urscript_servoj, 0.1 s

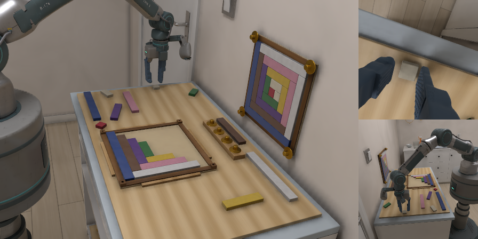R joints -28 60 66 0 53 116, 649 330 850, 0 0 -100, 100 4 0, 34. Torso joints 200. Base. Camera 172 -997 1446, 35 80 -49, 93 -37 6
servoj([-0.4894, 1.0552, 1.1524, 0.0019, 0.9310, 2.0238])
rq_move(158)
set_torso([0.200])
set_base([0.000, 0.000, 0.0000])

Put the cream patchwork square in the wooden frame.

servoj([-0.4887, 1.0576, 1.1529, 0.0018, 0.9281, 2.0230])
set_base([0.000, 0.000, -0.0002])
